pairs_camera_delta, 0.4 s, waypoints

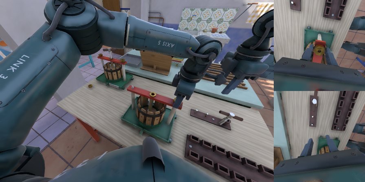R 344 -17 368, 1 73 68, -12 68 -73, 44. L 172 44 385, -1 73 68, -51 58 -63, 40. Base. Head 7 43. Camera 508, 0 -73 -68

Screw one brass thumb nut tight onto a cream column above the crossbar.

R: position x=+0 y=+0 z=+0 | L: position x=+0 y=+0 z=+0 rotation rx=-0.3 ry=+0.0 rz=+0.0 grip=-40 | base forward=+0 left=+0 turn_left=+0.0
